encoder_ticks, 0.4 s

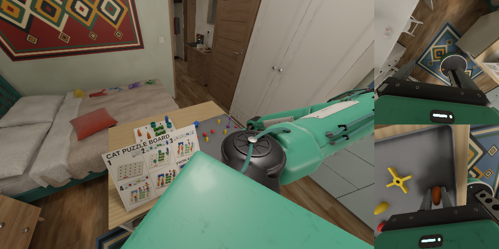R joints 78 127 -125 105 -95 44 -83, 80 -696 21, 1 0 -100, -87 49 -1, 23. L joints 141 67 -125 99 110 -100 28, 519 460 447, 0 0 -100, 0 -100 0, 110. Torso joints 735. Base. Head -55 43. Camera 99 -68 694, 42 -60 -68, -82 -57 0
2932,3492,622,3244,971,2549,1104,23,3654,2810,624,3171,3299,909,2361,110,735,0,0,2048,1421,2538

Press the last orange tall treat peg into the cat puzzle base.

2929,3506,649,3257,973,2574,1103,0,3653,2812,623,3173,3297,911,2362,110,737,0,0,2048,1422,2538
